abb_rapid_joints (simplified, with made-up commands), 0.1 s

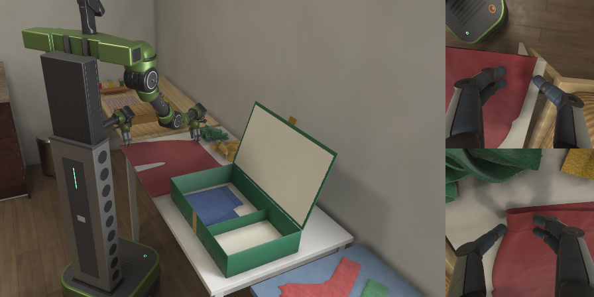R joints 3 33 52 35 -63 116, 700 -193 33, 0 -1 -100, -63 -78 1, 43, tips 0 -31 145, 12 30 147, -12 30 147. L joints -19 -5 104 -37 -84 -111, 455 165 31, 0 0 -100, 63 78 0, 44, tips 0 31 146, 12 -30 146, -12 -30 146. Torso joints 678. Base. Camera -1362 -1184 1185, 82 31 -47, 38 -92 5
T_ROB_R: MoveAbsJ [2.6,33.2,51.5,35.0,-63.2,116.3], v10, fine, tool0;
T_ROB_R: g_MoveTo 43.4;
T_ROB_R: Set_thumb [0.0,-31.0,145.2];
T_ROB_R: Set_index [11.5,29.5,146.7];
T_ROB_R: Set_middle [-11.5,29.5,146.7];
T_ROB_L: MoveAbsJ [-18.6,-5.4,103.8,-37.3,-83.6,-110.9], v10, fine, tool0;
T_ROB_L: g_MoveTo 44.0;
T_ROB_L: Set_thumb [0.0,31.4,145.6];
T_ROB_L: Set_index [11.5,-29.7,146.4];
T_ROB_L: Set_middle [-11.5,-29.7,146.4];
Set_torso [678.1];
Set_base [0.0,0.0,0.0];

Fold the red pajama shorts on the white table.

T_ROB_R: MoveAbsJ [2.6,33.4,50.5,35.3,-62.4,115.7], v40, fine, tool0;
T_ROB_R: g_MoveTo 44.0;
T_ROB_R: Set_thumb [0.0,-30.7,145.3];
T_ROB_R: Set_index [11.5,29.9,146.8];
T_ROB_R: Set_middle [-11.5,29.9,146.8];
T_ROB_L: MoveAbsJ [-18.7,-5.5,103.1,-37.4,-83.0,-110.5], v40, fine, tool0;
T_ROB_L: g_MoveTo 43.8;
T_ROB_L: Set_thumb [0.0,31.1,146.1];
T_ROB_L: Set_index [11.5,-29.3,146.6];
T_ROB_L: Set_middle [-11.5,-29.3,146.6];
Set_base [0.1,-0.2,0.0];
